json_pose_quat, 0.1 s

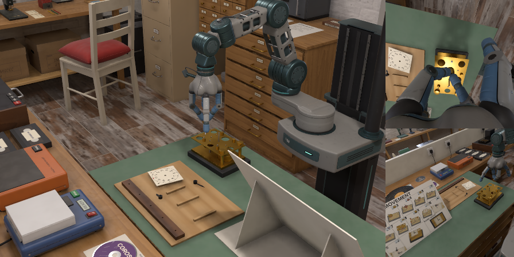R 451 -151 975, 1 0 -100, -85 53 0, 2, tips 0 -9 158, 98 0 155, 0 12 158, -98 0 156. Base. Camera 1292 1094 1725, -47 -75 -47, -84 54 -1
{"arm": {"position": [0.451, -0.151, 0.975], "rotation": [0.003, -0.486, 0.874, 0.000], "gripper": 0.002, "thumb": [0.000, -0.009, 0.158], "index": [0.098, 0.000, 0.155], "middle": [0.000, 0.012, 0.158], "ring": [-0.098, 0.000, 0.156]}, "base": [0.000, 0.000, 0.000]}

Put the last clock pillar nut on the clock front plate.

{"arm": {"position": [0.448, -0.159, 0.973], "rotation": [0.002, -0.509, 0.860, -0.001], "gripper": 0.000, "thumb": [0.000, -0.002, 0.154], "middle": [0.000, 0.000, 0.152], "ring": [-0.097, 0.000, 0.156]}}
